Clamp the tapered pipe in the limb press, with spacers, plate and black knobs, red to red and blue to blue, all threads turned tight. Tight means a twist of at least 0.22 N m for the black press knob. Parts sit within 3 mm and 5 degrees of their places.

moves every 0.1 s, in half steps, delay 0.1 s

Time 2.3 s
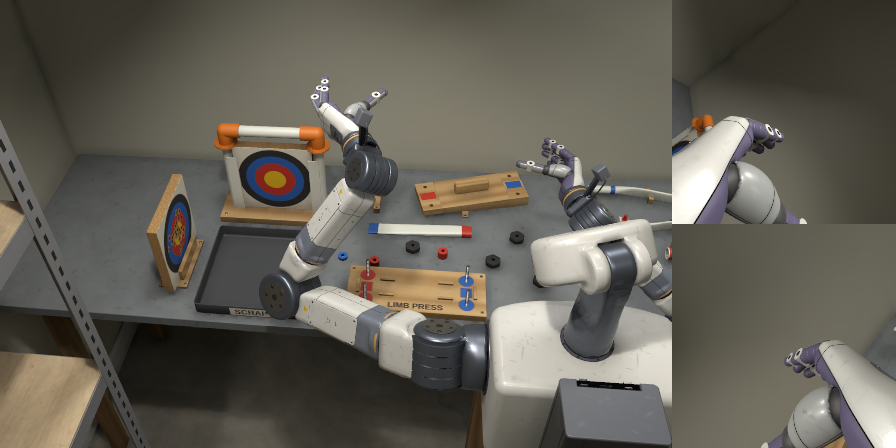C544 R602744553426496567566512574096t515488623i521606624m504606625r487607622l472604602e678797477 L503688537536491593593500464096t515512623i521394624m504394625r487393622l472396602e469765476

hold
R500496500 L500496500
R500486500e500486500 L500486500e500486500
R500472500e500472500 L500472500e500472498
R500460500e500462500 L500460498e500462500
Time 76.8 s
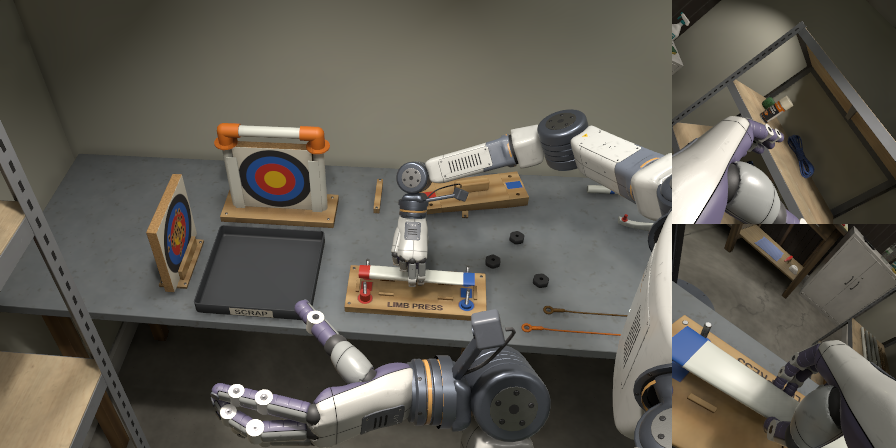C544 R536800515501600499488499401029t515523624i524567625m506567626r490543556l478542551e608720531 L482634346419491558558500581096t515512623i521394624m504394625r487393622l472396602e532711298

R500522500
R500508500
hold
hold
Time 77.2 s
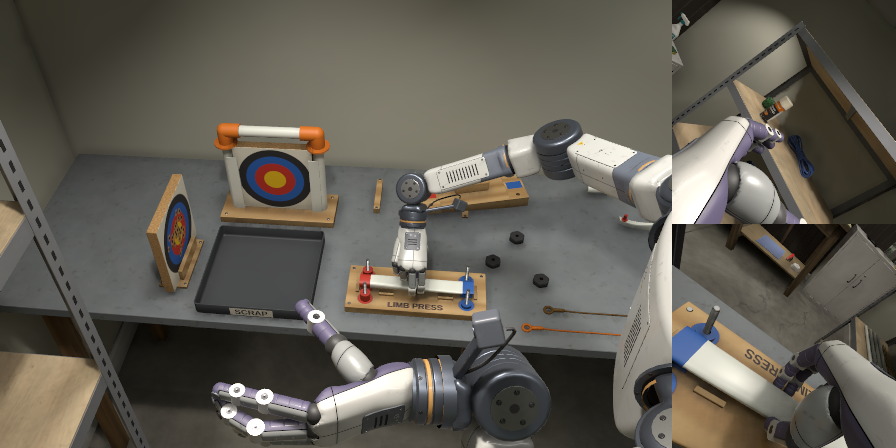C544 R536806516500600499487499401029t515523624i524567625m506567626r490543556l478542551e607724530 L482634346419491558558500581096t515512623i521394624m504394625r487393622l472396602e532711298

hold
R502500500500498502500
R502500500501496504500
R502502500501498504500
hold
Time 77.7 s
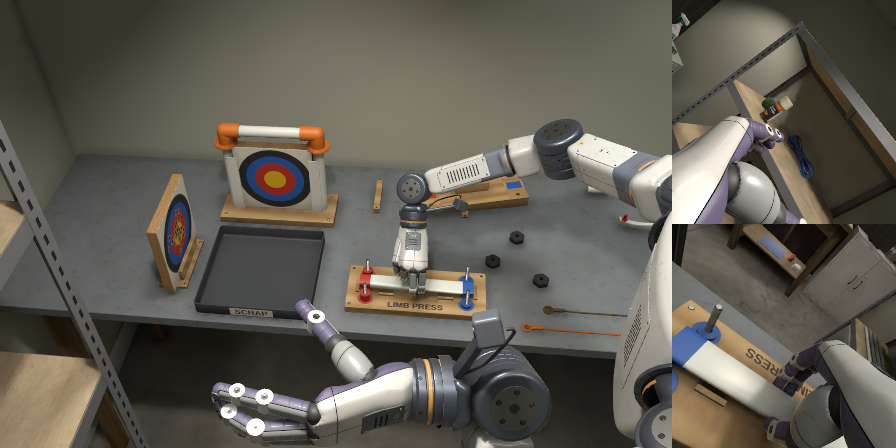C544 R536806516499600499489499401029t515523624i524567625m506567626r490543556l478542551e607724530 L482634347419491558558500581096t515512623i521394624m504394625r487393622l472396602e532711298

R500504500
R500508500
R500510500
R500508500
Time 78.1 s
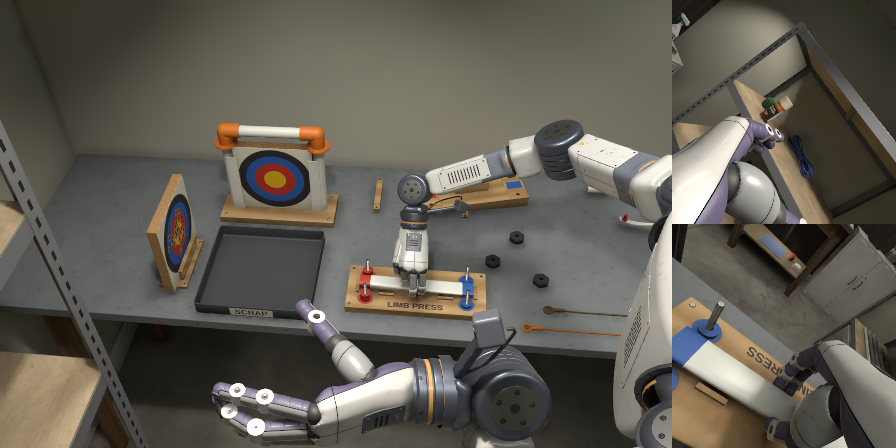C544 R536807516498600500489499401029t515523624i524567625m506567626r490543556l478542551e608724530 L482634346419491558558500581096t515512623i521394624m504394625r487393622l472396602e532711298

R502506498
R502504498
R500502500
hold
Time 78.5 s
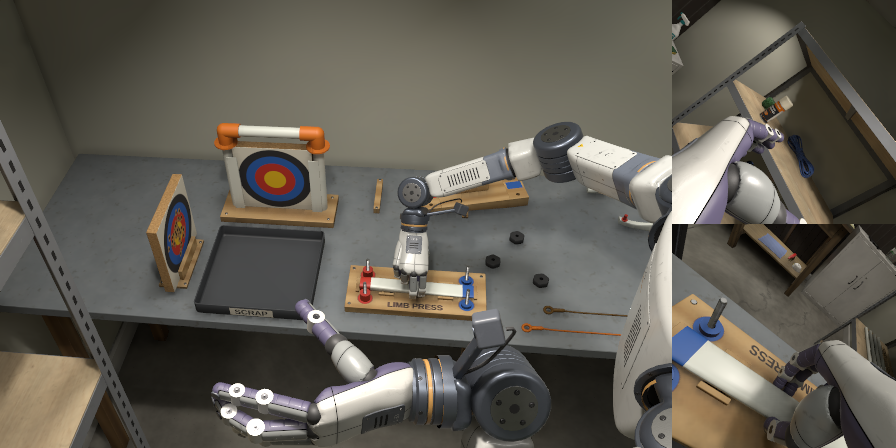C544 R536808515498600500489499401029t515523624i524567625m506567626r490543556l478542551e607725529 L482634346419491558558500581096t515512623i521394624m504394625r487393622l472396602e532711298

hold
Rt500517496i499493498m500490496
R500498500t500507499i500497500m500496499
Rt500499500i500501500m500501500
R500494502500502500500t500497500i500503500m500503500
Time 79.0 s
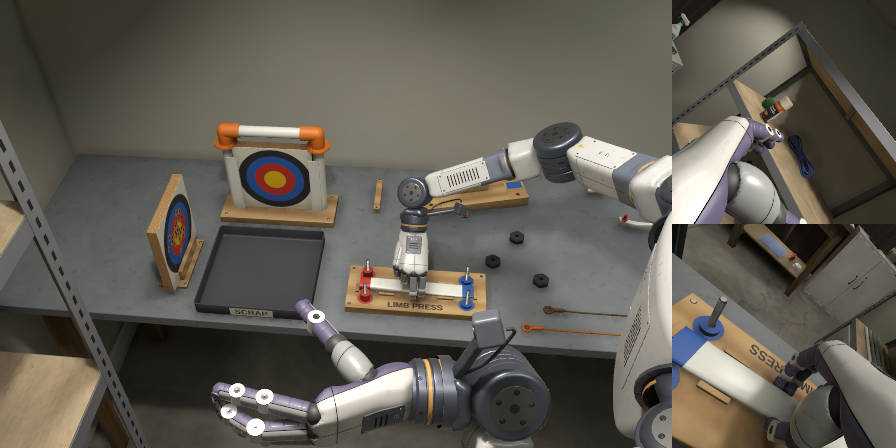C544 R536809515498600500489499401029t515523624i524568625m507567626r490543556l478542551e607725529 L482634346419491558558500581096t515512623i521394624m504394625r487393622l472396602e532711298

R506478509500510498500t500496500i500505500m500505500
R512462522499522494500t500491500i500510500m500512499r500500503l500499503
R523460545498542490500t500494500m500510500r500499504e547466527
R532464562496560488500m500506500r500496505l501497504e561464529
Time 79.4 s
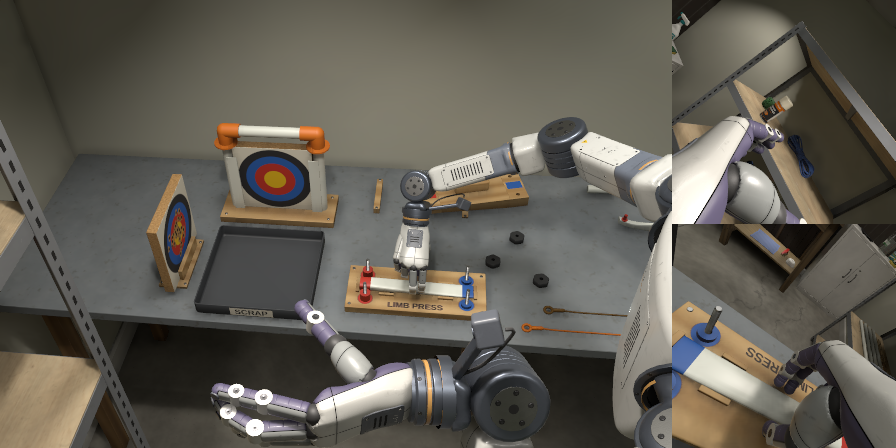C544 R537804518500600499481500402040t515518624i524573625m507573626r490543556l478541552e611723531 L482634346419491558558500581096t515512623i521394624m504394625r487393622l472396602e532711298

R538472571492570487500r500498505l501499505
R538478575489572484500r500500504
R538484575487572484500r500501503
R538488573486570488500r500500502l500500502
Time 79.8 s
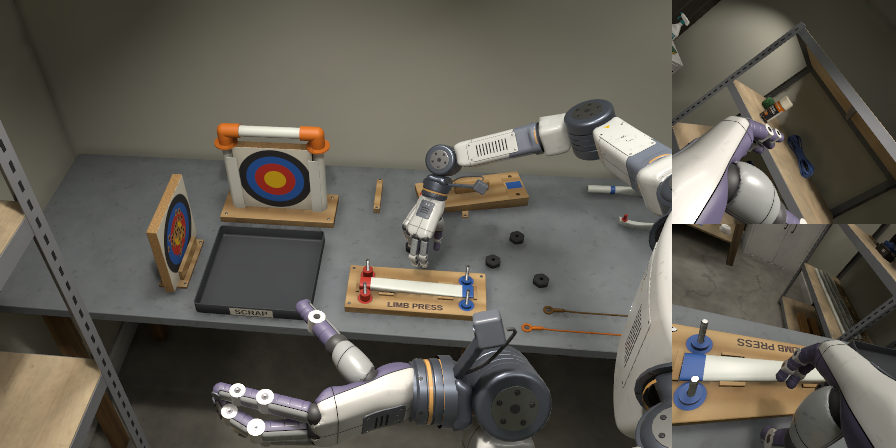C544 R545797532509599492436500423050t515514624i524579625m507579626r490541563l479539558e624716537 L482634347419491558559500581096t515512623i521394624m504394625r487393622l472396602e532711298

R540492575486570490500r500500502
R540492575487570494500e558478507
R542492572491570497500r500499501e560472507
R542494572496572499500r500499501
